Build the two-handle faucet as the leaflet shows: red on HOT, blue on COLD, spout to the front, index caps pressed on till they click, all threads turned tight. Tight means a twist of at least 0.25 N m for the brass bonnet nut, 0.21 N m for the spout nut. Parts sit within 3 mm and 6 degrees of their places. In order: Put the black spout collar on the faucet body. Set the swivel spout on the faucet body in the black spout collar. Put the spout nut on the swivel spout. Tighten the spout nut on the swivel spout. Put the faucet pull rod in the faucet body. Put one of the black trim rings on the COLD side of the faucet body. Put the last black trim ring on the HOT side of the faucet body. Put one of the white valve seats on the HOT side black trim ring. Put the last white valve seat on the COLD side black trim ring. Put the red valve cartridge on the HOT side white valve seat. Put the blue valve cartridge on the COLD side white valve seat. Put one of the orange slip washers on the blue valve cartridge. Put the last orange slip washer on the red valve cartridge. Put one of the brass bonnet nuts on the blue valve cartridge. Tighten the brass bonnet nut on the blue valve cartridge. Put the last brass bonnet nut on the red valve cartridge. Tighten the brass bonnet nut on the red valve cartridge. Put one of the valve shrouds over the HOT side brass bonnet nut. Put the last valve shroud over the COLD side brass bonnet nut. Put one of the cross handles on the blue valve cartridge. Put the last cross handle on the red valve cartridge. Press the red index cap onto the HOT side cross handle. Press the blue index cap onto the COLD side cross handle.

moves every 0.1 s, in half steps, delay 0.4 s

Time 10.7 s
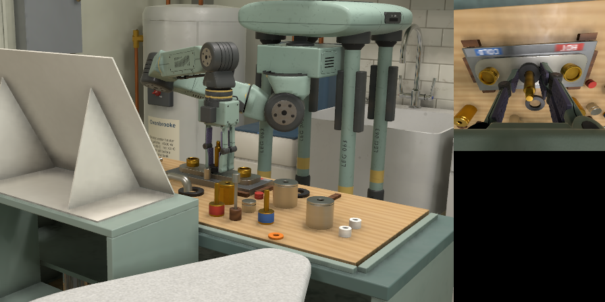C514 R496594610500600500576500435038e456550689

hold
hold
hold
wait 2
R500476500
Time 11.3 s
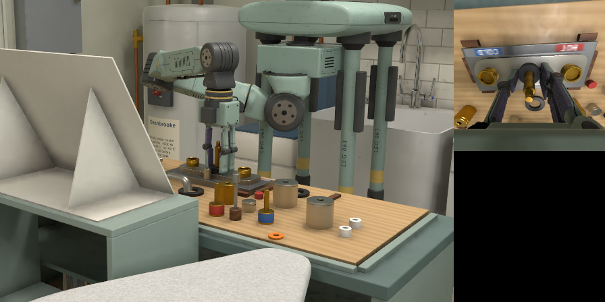C514 R496595610500600500576500435047e456550689

R500452500
R500436500
R500432500
R495430497500508500500
R487436490500520500500
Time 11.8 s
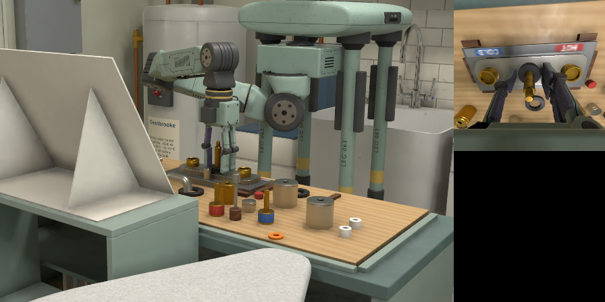C514 R496593610500600500576500435048e457549689

R466454476500542500500
R445474464500560500500e518460493
R434494456500570500500e515466490
R430508451500572500500e511476486
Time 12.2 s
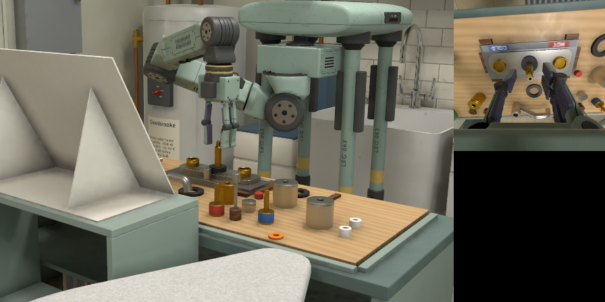C514 R496578610500600500575500434048e459543688

R430518451500572500500
R430520451498572501500
R432522454498570501500e494516467
R432524454498572501500e490524462
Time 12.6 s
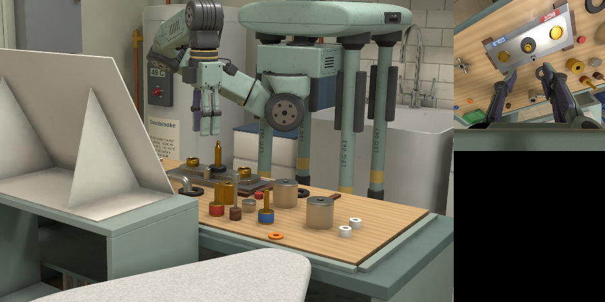C514 R486572603500600500543500410048e462535686

R433530452498574501500
R439534457500568503500
R458538470500550503500
R476540483498532501500
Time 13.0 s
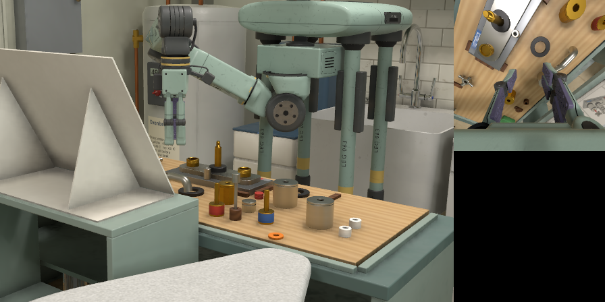C514 R469576592501600501485501401048e462535678

R489528493498516501500
hold
hold
hold
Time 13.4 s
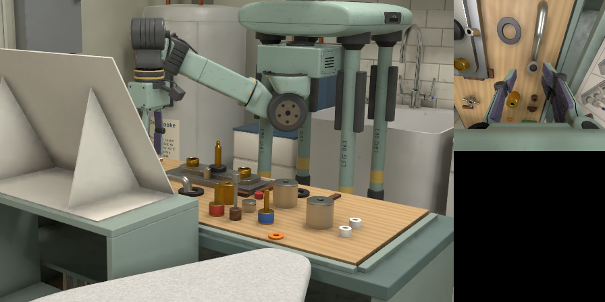C514 R458583584501600501444501417048e462537672

hold
hold
hold
R502520499
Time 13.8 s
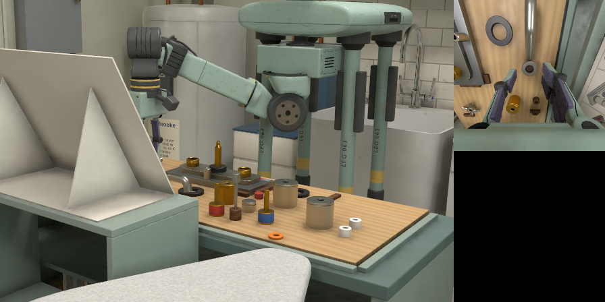C514 R457586583500600500441500420048e462538673

R502540499500502500500
R500550500
R500550500500502500500
R500546500
R500538500
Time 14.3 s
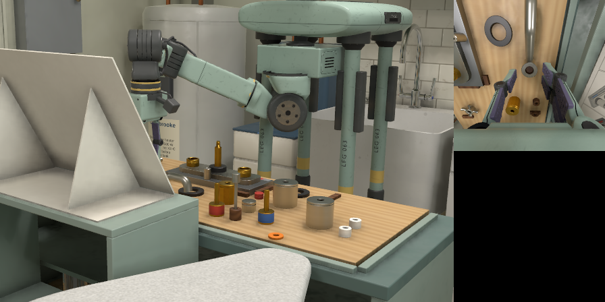C514 R458590583500600500440500420048e461540673

R500522500
hold
hold
R500500500500500500475
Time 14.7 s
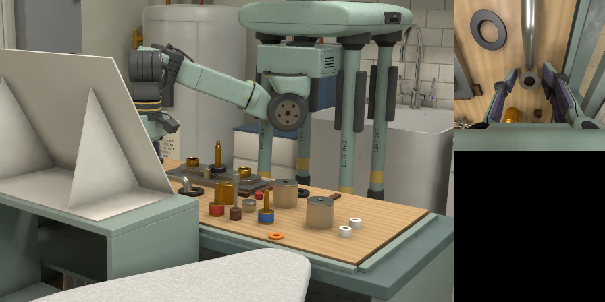C514 R457600583500600500439500420048e459544673

hold
hold
hold
hold
